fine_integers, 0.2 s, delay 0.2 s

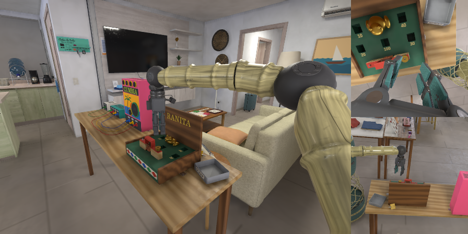R 823 -58 161, -1 0 -100, -100 -2 1, 47. Base. Camera 142 -17 431, 94 -16 -30, -17 -99 0
82271,-5804,16054,22418,-21870,-121,4693,0,0,0

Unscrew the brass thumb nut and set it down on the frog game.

83658,-5316,11903,16727,-26506,-88,3898,-7,0,1
